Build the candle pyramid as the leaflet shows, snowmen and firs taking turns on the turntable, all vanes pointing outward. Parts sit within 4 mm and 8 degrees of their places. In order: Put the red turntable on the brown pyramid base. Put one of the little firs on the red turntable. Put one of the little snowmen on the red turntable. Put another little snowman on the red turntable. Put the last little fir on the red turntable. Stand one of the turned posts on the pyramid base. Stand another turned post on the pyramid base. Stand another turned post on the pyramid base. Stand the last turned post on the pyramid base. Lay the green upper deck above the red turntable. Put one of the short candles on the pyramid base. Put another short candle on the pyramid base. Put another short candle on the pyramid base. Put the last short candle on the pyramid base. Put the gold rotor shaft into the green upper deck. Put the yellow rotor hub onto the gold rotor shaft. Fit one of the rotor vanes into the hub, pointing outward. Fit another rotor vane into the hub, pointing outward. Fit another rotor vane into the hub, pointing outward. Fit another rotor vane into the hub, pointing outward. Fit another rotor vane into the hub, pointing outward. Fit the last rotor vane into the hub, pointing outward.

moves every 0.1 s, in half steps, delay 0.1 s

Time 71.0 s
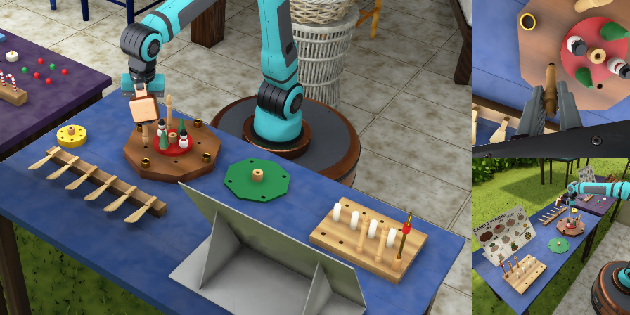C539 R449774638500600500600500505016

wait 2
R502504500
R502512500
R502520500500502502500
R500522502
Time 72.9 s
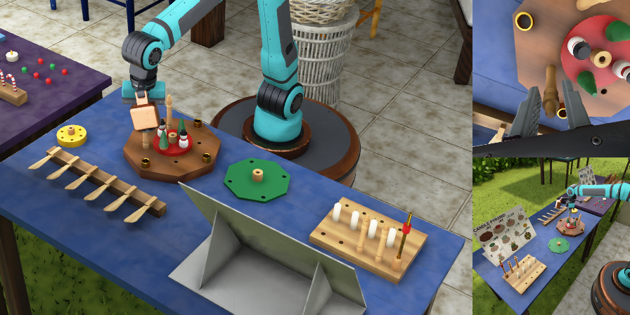C539 R449779638499600500600501505027

R525406455
R550408425500498500507
R580422402
R606446394
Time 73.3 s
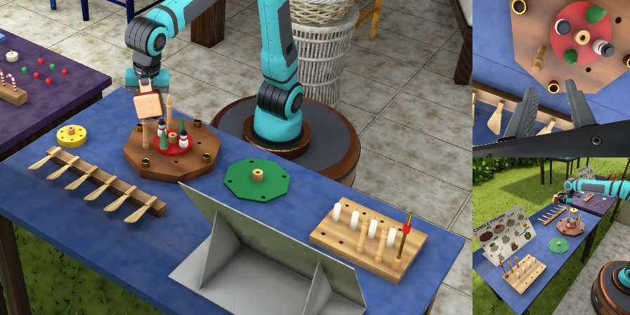C539 R454764630499600500600501505034

R626464395
R636478399
R642486404
R644492406
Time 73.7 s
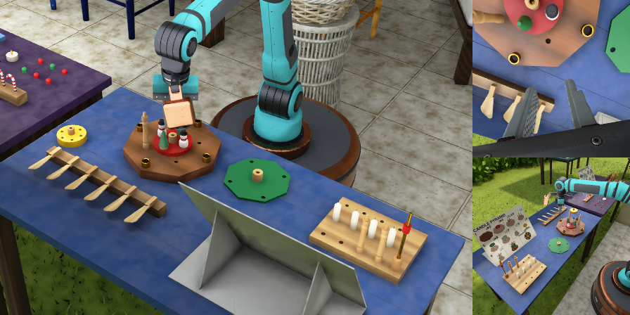C539 R475759612499600500600501506034

R643494408
R643498410
R645498410
R645498412498502498500
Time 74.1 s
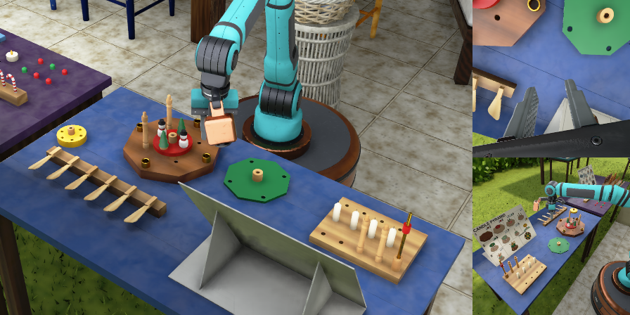C539 R499758596499600500600501506034

R645496412
R647496414
R647494416500500498500
R649492418
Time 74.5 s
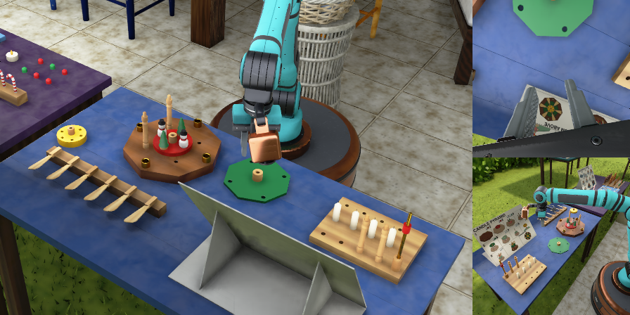C539 R524757580499600500600501505034

R649492420
R651492420
R651494422
R651502422
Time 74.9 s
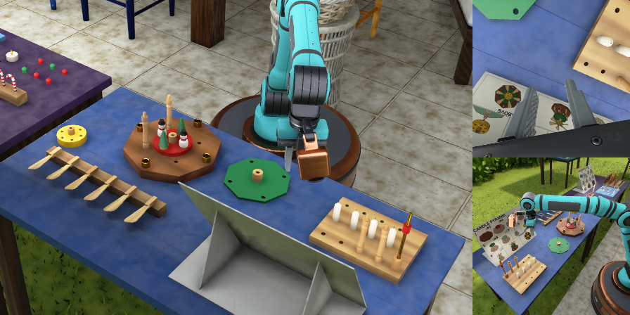C539 R553756564499600500600501505034

R648510424
R642524426
R630540427
R604548438
